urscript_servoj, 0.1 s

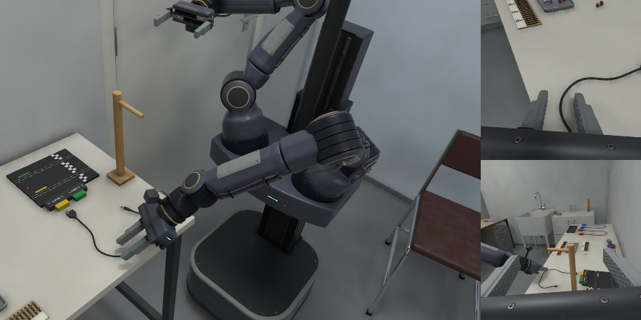R joints 54 -45 -26 127 62 89 76, 217 -331 373, 96 28 -7, 27 -96 -1, 110. L joints -11 58 19 91 56 -23 96, 626 -74 32, 68 -36 -64, -47 -88 0, 34. Torso joints 429. Camera 992 385 790, -68 -39 -63, -59 79 16
servoj([0.9419, -0.7823, -0.4612, 2.2217, 1.0889, 1.5565, 1.3182]) # right
rq_move(0) # right
servoj([-0.1916, 1.0050, 0.3242, 1.5878, 0.9804, -0.3967, 1.6836]) # left
rq_move(176) # left
set_torso([0.429])

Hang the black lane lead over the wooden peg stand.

servoj([-0.1893, 1.0052, 0.3249, 1.5882, 0.9775, -0.3955, 1.6842]) # left
